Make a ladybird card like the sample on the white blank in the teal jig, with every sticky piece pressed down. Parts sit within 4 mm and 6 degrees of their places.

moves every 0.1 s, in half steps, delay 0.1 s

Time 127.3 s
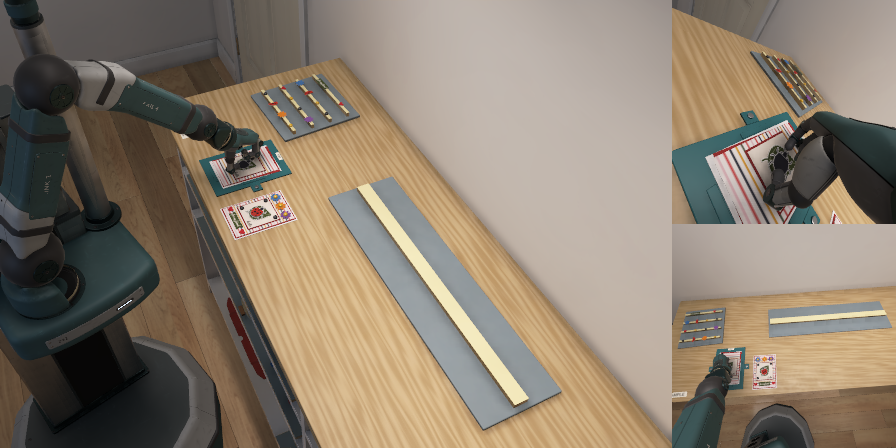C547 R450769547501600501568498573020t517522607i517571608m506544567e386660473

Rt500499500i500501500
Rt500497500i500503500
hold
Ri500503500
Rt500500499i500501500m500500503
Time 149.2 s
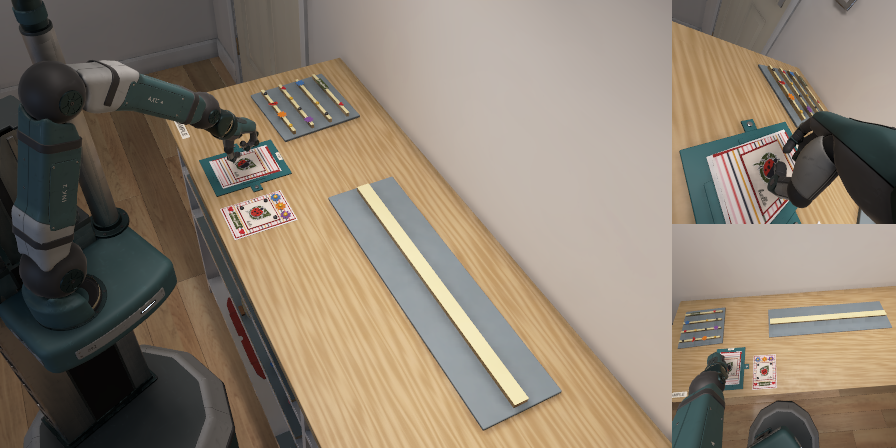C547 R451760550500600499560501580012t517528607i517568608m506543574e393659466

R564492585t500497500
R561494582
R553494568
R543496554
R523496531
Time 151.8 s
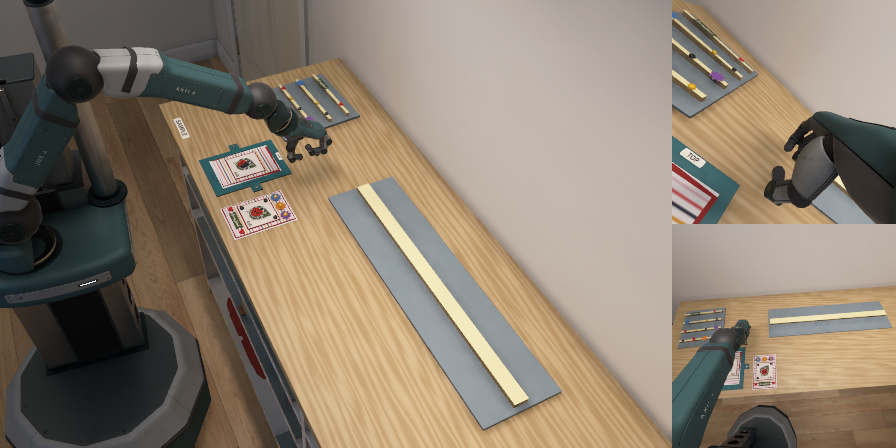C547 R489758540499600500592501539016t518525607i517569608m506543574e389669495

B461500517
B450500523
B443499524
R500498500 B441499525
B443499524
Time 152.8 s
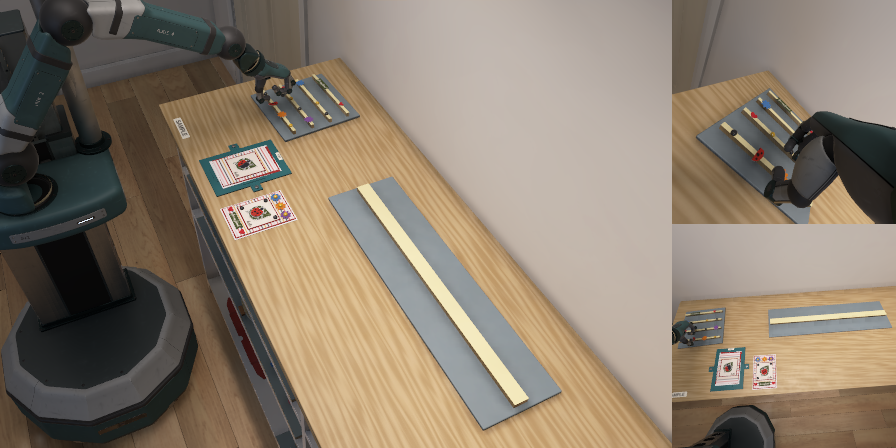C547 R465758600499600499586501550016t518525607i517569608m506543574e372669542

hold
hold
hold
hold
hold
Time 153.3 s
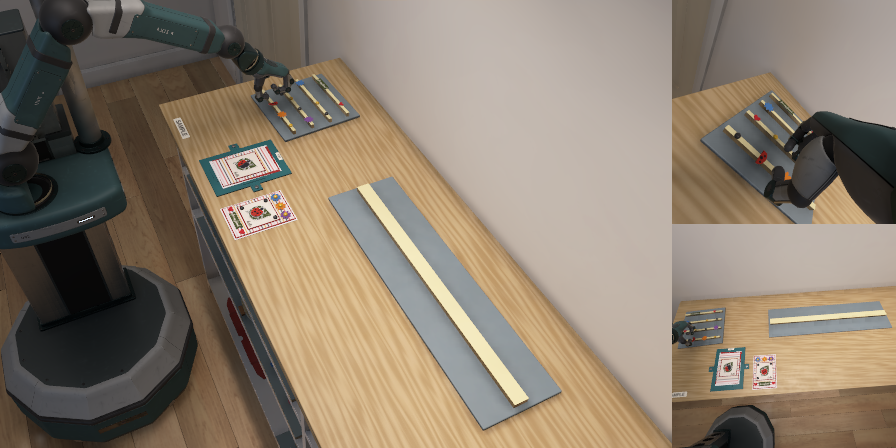C547 R465758599499600499586501550016t518525607i517569608m506543574e372669541

hold
R495514512500498500500
R492528521502496499500
R490532524501496498500
R492528517
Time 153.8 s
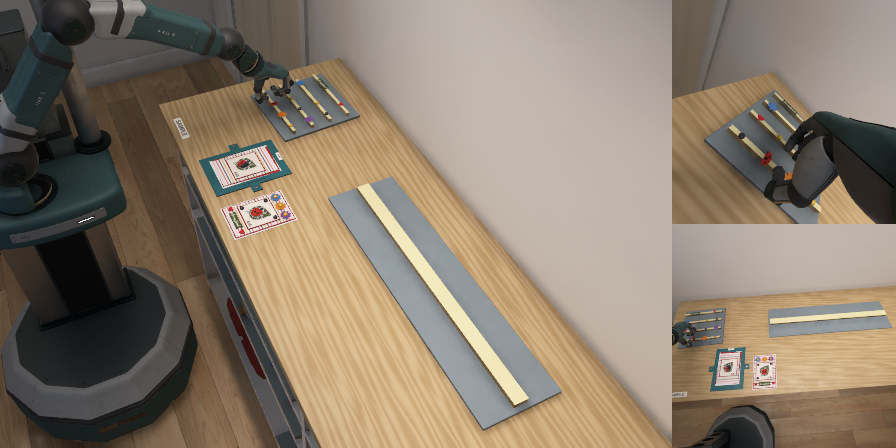C547 R464762602500600500586500551016t518525607i517569608m506543574e373671543

R496524509500498500500
R497520505
R499510502
hold
R500500500
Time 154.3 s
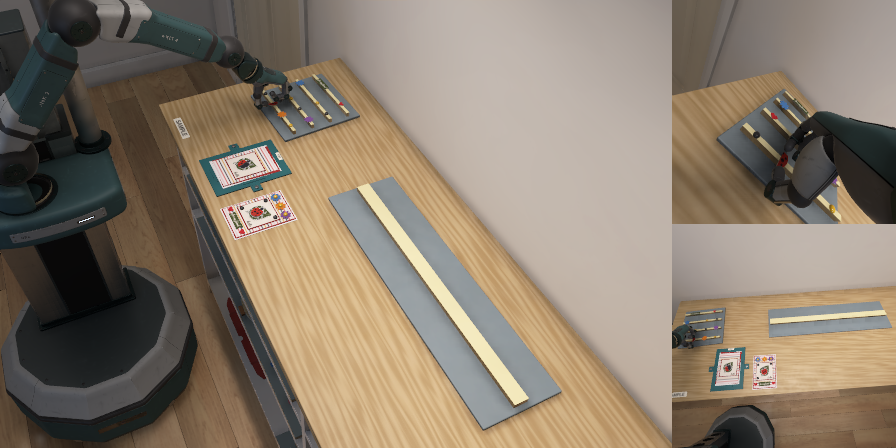C547 R463767604500600500585500553016t518525607i517569608m506543574e375672545

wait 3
Rt500505500i501495500
hold
Ri501495500
Ri500496500
Rt500498499i500499499
Rt500499499i500498499m500500498
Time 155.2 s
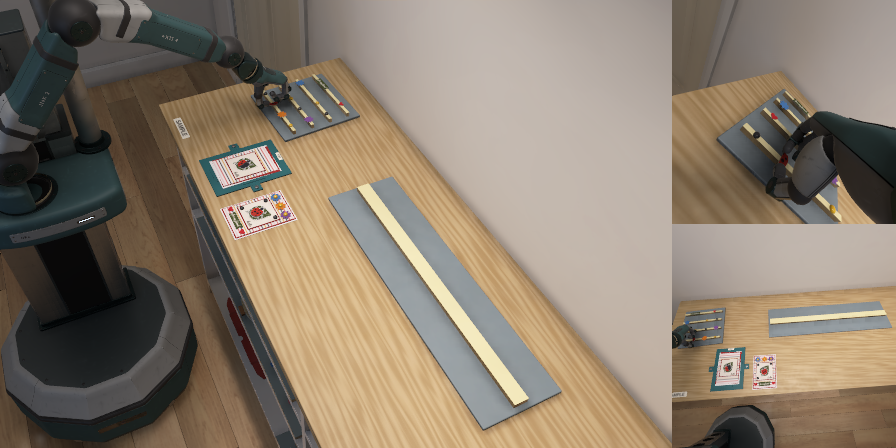C547 R463767604500600500585500553009t518529607i518564608m506543574e375672545

Rt500501499i501497499m500500497
Rm500500497
Ri500497499m500500497
Rm500500497
hold
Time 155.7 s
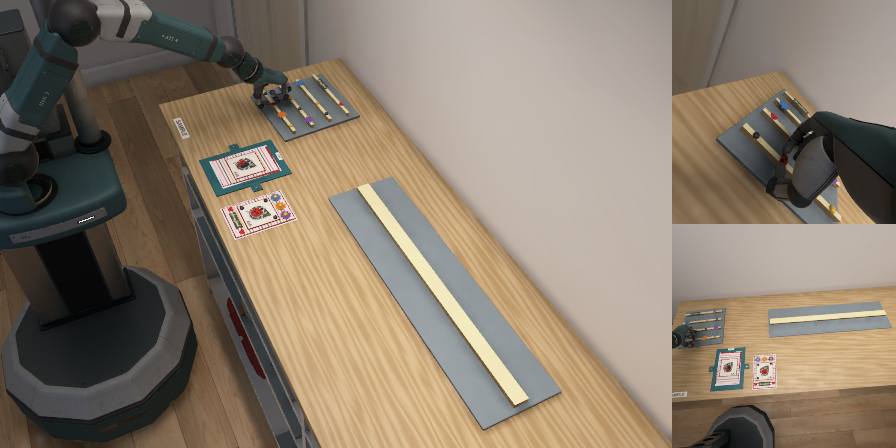C547 R463767604500600500585500553009t518529606i518564608m506544570e375672545

hold
R498476499
R493454492
R476454467501502498500
R459470443500506500500
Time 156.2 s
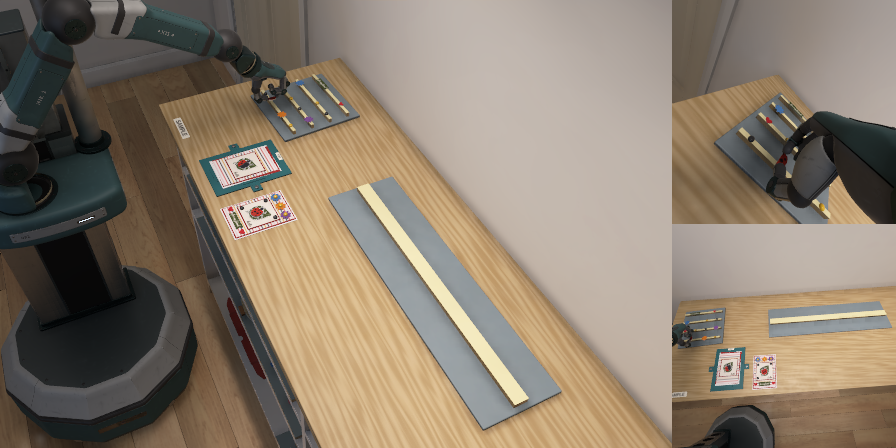C547 R461760601501600500585499552009t518529606i518563608m506544569e370668542

R445484426500508500500
R442494423500508500500
R448498430498506501500
R460498443499506502500
R478500467
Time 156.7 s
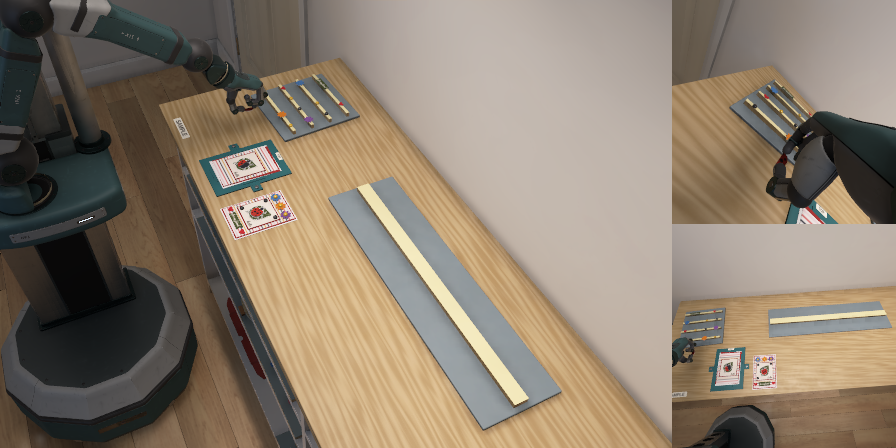C547 R448758583501600500589499547009t518529606i518563608m506544569e357659531

hold
hold
hold
R500500500500500500500 B501500500
B508500496
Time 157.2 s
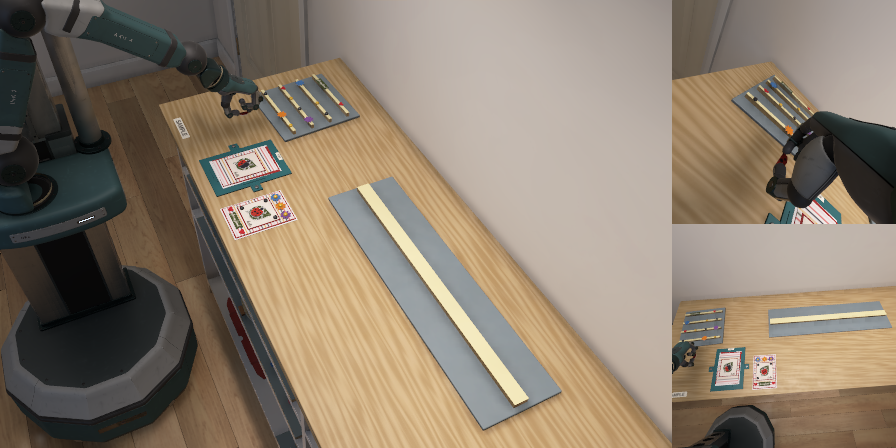C547 R447758582500600500589500546009t518529606i518563608m506544569e356658530

B520500487
B535499476
B547498466
R501498498 B556498462
R499498498 B560498462
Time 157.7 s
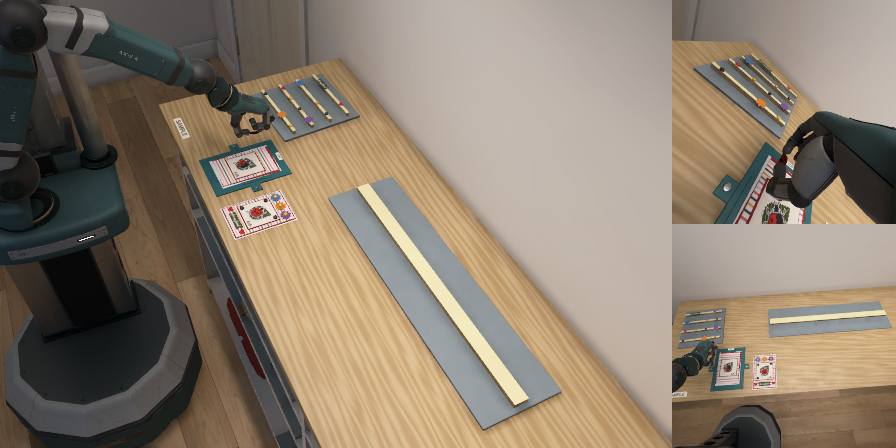C547 R458758553500600500592500538009t518529606i518563608m506544569e364659509

B560498462
B557498463
R500500500 B549498468
B539498475
B525499485
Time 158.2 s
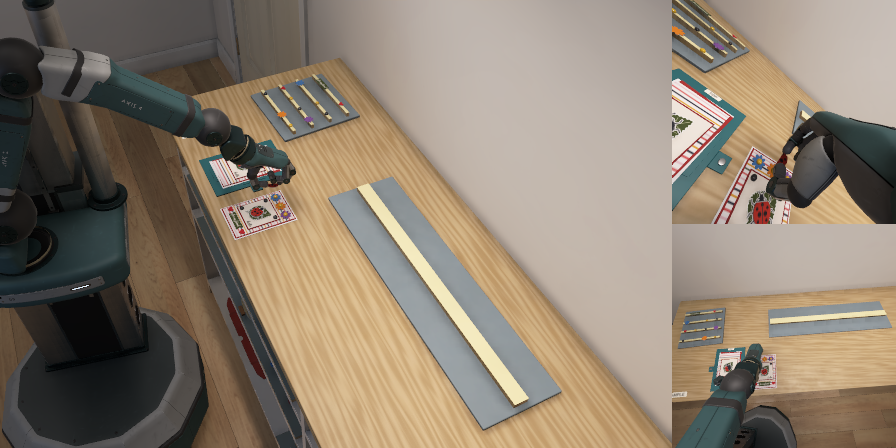C547 R471758509500600500596500526009t518529606i518563608m506544569e372658479

R499500504 B511499496
B505499506
B508499518
B515500530
R499500498 B522500542
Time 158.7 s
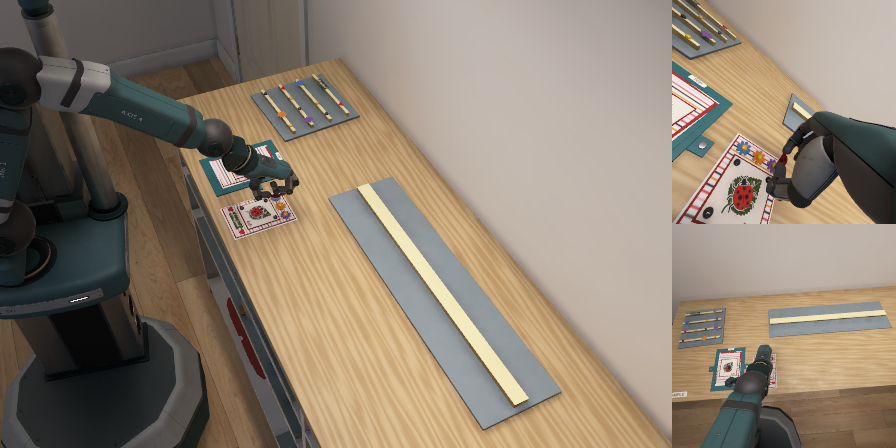C547 R471758508500600500595500530009t518529606i518563608m506544569e373659474

B527501552
B532501562
B536502569
R500500500 B539502574
B542503578
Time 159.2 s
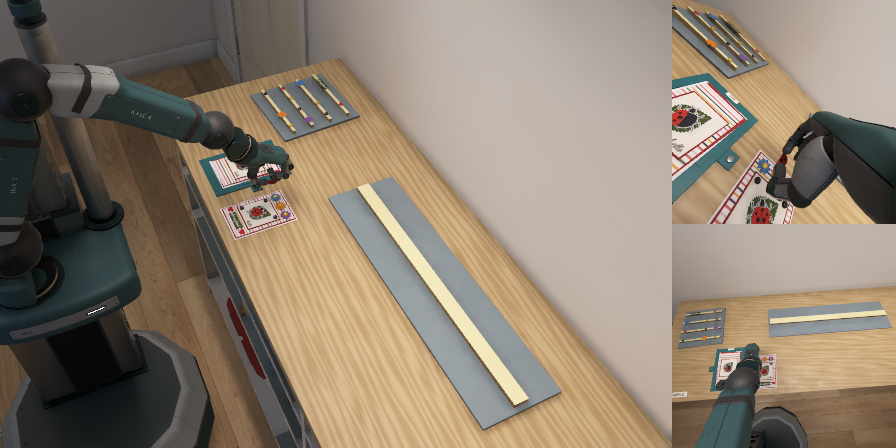C547 R467758521500600500586500550009t518529606i518563608m506544569e380659465

R499500502 B543503580
B543503581
B541503578
B539503575
B536503569
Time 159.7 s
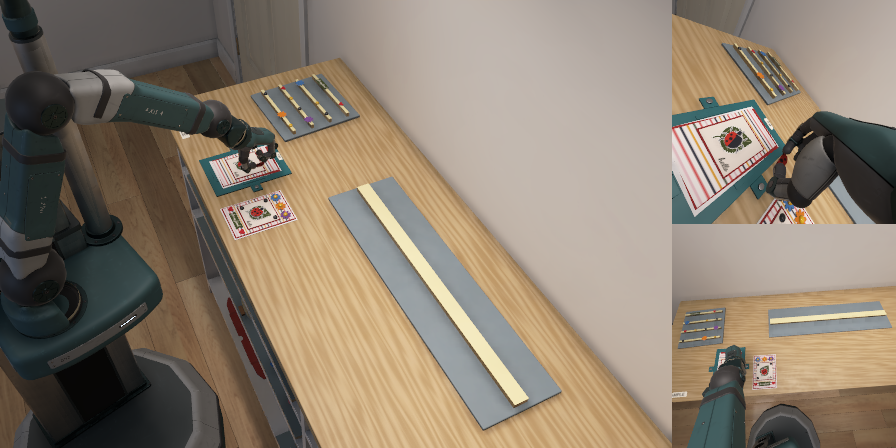C547 R458758536500600500568500573009t518529606i518563608m506544569e391659457

B533502561
R500500500 B528502550
B523501541
R500498500 B517501530
B510501518
